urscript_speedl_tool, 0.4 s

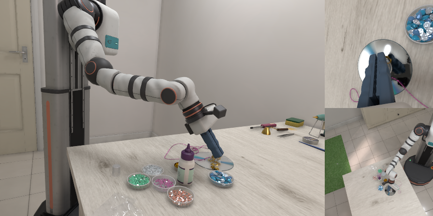R 178 233 547, 57 81 -17, -54 21 -81, 2. Camera 268, 2 21 98, 100 -8 0

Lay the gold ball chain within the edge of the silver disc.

speedl(in_tool([-0.011, 0.003, 0.012, 0.00, 0.00, 0.00]), a=5)
rq_move(255)
